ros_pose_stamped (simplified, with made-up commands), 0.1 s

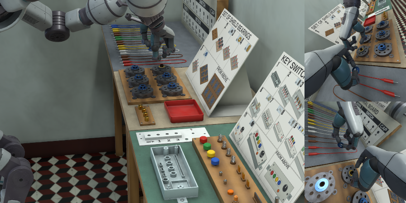R 714 -129 55, 0 0 -100, 86 51 0, 9, tips 24 36 133, 26 77 136, 8 54 93. L 728 5 62, 0 0 -100, -37 93 0, 6, tips 24 -38 134, 27 -74 136, 8 -56 79. Base. Camera -86 -1876 707, 36 84 -40, 92 -40 -1
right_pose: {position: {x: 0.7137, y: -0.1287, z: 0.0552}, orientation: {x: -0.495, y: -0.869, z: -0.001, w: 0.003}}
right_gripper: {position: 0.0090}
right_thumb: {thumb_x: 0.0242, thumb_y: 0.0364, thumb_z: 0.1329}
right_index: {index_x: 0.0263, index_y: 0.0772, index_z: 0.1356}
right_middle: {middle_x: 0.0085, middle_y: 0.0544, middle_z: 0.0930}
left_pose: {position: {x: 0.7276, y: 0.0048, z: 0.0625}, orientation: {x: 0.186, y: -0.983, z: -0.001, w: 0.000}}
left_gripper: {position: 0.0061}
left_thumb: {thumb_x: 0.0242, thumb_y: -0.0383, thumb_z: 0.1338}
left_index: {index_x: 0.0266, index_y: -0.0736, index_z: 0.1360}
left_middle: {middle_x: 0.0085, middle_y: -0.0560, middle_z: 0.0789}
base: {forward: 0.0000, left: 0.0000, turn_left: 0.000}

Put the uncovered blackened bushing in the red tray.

right_pose: {position: {x: 0.7136, y: -0.1251, z: 0.0361}, orientation: {x: -0.495, y: -0.869, z: 0.000, w: 0.002}}
right_gripper: {position: 0.0069}
right_thumb: {thumb_x: 0.0242, thumb_y: 0.0386, thumb_z: 0.1332}
right_index: {index_x: 0.0261, index_y: 0.0778, index_z: 0.1353}
right_middle: {middle_x: 0.0081, middle_y: 0.0545, middle_z: 0.0933}
left_pose: {position: {x: 0.7278, y: 0.0050, z: 0.0623}, orientation: {x: 0.186, y: -0.983, z: -0.001, w: 0.000}}
left_gripper: {position: 0.0000}
left_thumb: {thumb_x: 0.0251, thumb_y: -0.0428, thumb_z: 0.1317}
left_index: {index_x: 0.0277, index_y: -0.0696, index_z: 0.1341}
left_middle: {middle_x: 0.0084, middle_y: -0.0550, middle_z: 0.0803}
base: {forward: 0.0000, left: 0.0001, turn_left: 0.000}
